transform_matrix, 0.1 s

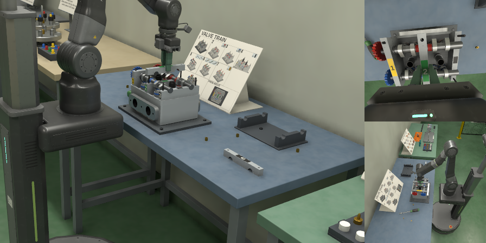R 412 -23 202, 0 0 -100, -2 -100 0, 18. Base. Camera -646 -1530 695, 57 74 -36, 81 -59 5
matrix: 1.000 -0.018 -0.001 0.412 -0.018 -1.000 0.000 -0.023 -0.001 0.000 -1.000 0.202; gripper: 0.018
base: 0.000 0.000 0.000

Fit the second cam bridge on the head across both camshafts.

matrix: 1.000 -0.018 -0.001 0.411 -0.018 -1.000 0.000 -0.023 -0.001 0.000 -1.000 0.197; gripper: 0.000
